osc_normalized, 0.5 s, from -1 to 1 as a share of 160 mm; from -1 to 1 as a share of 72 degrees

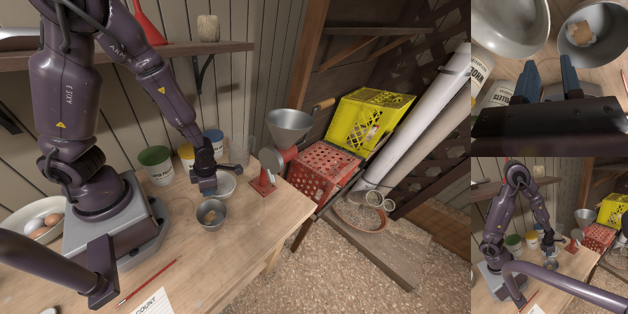R 257 -76 116, 2 13 -99, -37 -92 -13, 30. Camera 122 -412 537, 47 62 -63, 80 -60 0

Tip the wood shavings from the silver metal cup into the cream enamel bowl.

[-0.095, 0.021, -0.065, -0.165, 0.018, 0.209, 0.36]
